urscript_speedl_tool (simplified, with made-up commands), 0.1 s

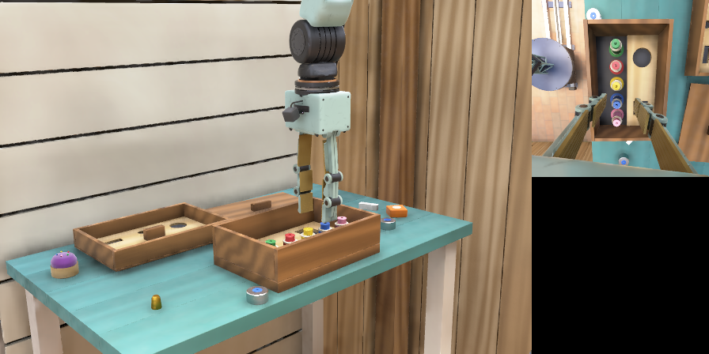R 99 370 1228, 0 100 1, -55 -1 84, 68. Base. Camera 484, -1 24 97, 100 2 0

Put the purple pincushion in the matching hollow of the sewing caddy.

speedl(in_tool([0.197, 0.077, -0.027, 0.00, 0.00, 0.57]), a=5)
rq_move(156)
set_base([0.000, 0.000, 0.00])
